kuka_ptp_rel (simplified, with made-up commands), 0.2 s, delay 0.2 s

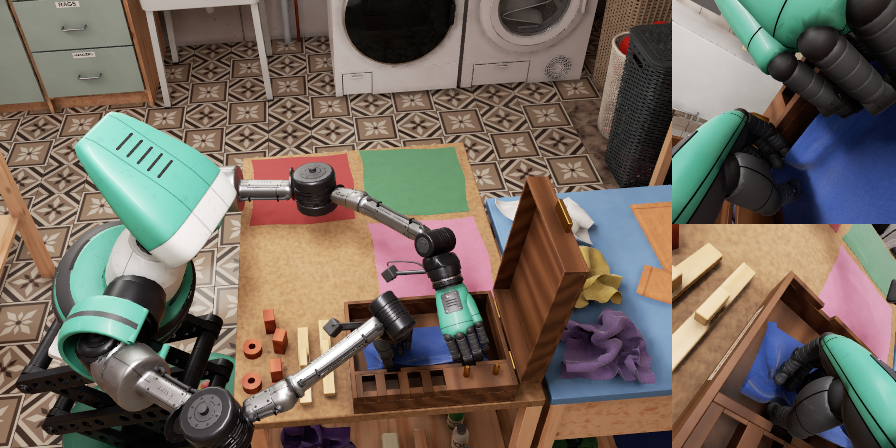R joints 125 34 -83 75 115 -88 -60, 622 -106 37, 13 -19 -97, -22 95 -22, 20, tips 15 29 125, 21 64 125, 4 64 126, -12 65 121, -27 66 110. L joints 119 9 -82 48 109 -52 -51, 762 -66 33, 35 -13 -93, -18 96 -20, 20, tips 15 -29 124, 21 -65 125, 4 -62 124, -12 -65 121, -27 -66 110. Torso joints 55. Base. Camera 710 -892 1171, -15 70 -70, 98 18 -4

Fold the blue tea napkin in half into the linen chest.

R: PTP_REL {A1 0.61, A2 -0.81, A3 0.37, A4 -0.85, A5 0.16, A6 -0.78, A7 0.37}
R: GRIP(22.7)
L: PTP_REL {A1 0.54, A2 0.45, A3 0.39, A4 0.16, A5 0.13, A6 -0.75, A7 0.07}
L: GRIP(24.6)
L: SET_ring({ring_x 0.1, ring_y 1.2, ring_z 0.4})
SET_base({forward 0.0, left -0.1, turn_left -0.06})
